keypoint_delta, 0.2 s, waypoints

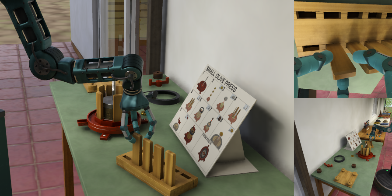R -10 594 1238, 17 97 -20, 18 -23 -96, 35, tips 0 -26 152, 22 13 152, -23 13 152. Base. Camera 723, 1 35 94, 100 -3 0

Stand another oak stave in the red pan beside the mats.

R500501500499501504501499495t500500500i500500500m500500499 B500500500
